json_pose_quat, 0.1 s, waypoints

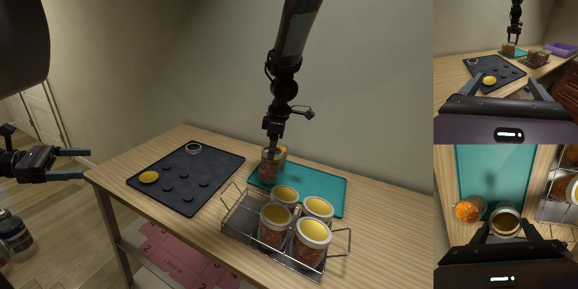R 264 -633 127, 0 0 -100, -85 52 0, 70. L 249 -63 155, 12 -98 -18, -99 -12 0, 100. Base. Camera -285 -307 476, 85 -20 -48, -22 -98 3
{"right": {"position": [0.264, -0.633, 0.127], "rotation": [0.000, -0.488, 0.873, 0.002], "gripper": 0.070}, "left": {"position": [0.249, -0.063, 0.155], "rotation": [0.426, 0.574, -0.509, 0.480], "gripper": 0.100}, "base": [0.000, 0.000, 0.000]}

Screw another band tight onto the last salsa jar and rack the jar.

{"right": {"position": [0.264, -0.633, 0.126], "rotation": [0.001, -0.490, 0.872, -0.001], "gripper": 0.064}, "left": {"position": [0.248, -0.062, 0.155], "rotation": [0.427, 0.572, -0.511, 0.480]}}
